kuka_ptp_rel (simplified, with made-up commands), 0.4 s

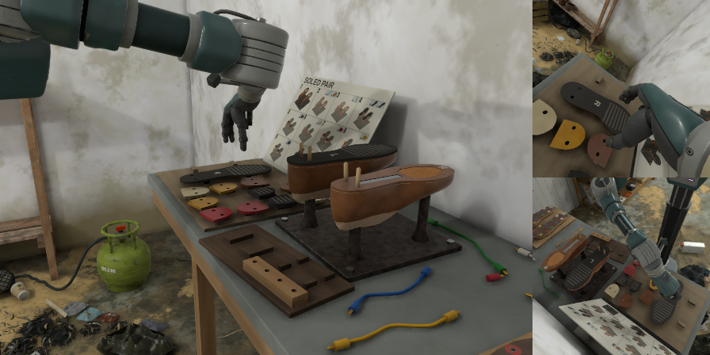R joints 76 10 -91 73 95 -50 -30, 536 177 940, -1 0 -100, 5 100 0, 80, tips 15 0 124, 24 94 126, 6 95 125, -10 40 66, -21 39 59. Torso joints 765. Base. Camera 51 -860 1226, 46 83 -32, 87 -49 0

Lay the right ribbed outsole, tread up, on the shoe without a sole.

PTP_REL {A1 -5.00, A2 -6.66, A3 -1.54, A4 -7.92, A5 -2.45, A6 3.56, A7 -1.78}
GRIP(79.7)
